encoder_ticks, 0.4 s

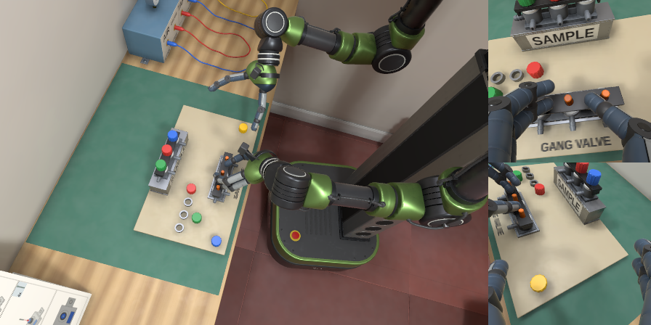R joints -1 -6 109 53 -101 24, 490 -52 96, 57 55 -62, 79 -57 22, 126, tips 0 -80 143, 12 79 144, -12 79 144. L joints 1 -15 113 46 -77 46, 499 128 61, 71 -14 -69, -34 -93 -17, 34, tips 0 26 145, 12 -25 147, -12 -26 147. Torso joints 666. Camera 519 484 880, -8 -42 -90, -99 -6 11
2035,1977,3288,2654,897,2327,126,0,-80,143,12,79,144,-12,79,144,2055,1875,3337,2574,1176,2572,34,0,26,145,12,-25,147,-12,-26,147,666

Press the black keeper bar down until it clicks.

2035,1980,3285,2654,897,2328,126,0,-80,142,12,78,144,-12,79,144,2055,1876,3306,2576,1194,2554,35,0,27,146,12,-25,146,-12,-26,147,665
